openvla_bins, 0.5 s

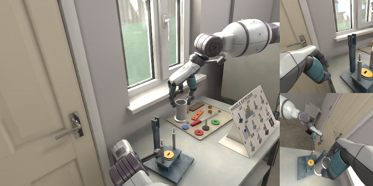R 171 39 769, 7 91 41, -98 14 -13, 25, tips 21 26 153, 22 88 155, 9 55 79. L -27 267 733, 24 59 77, 59 55 -60, 20, tips 22 -38 153, 30 -78 154, 6 -78 155. Base. Camera 663, -9 -90 -42

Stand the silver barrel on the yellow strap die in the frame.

84 166 104 125 97 113 21 128 128 128 128 128 128 128 128 128 128 128 128 128 128 128 42 128 128 128 128 128 128 128 128 128 128 128 128
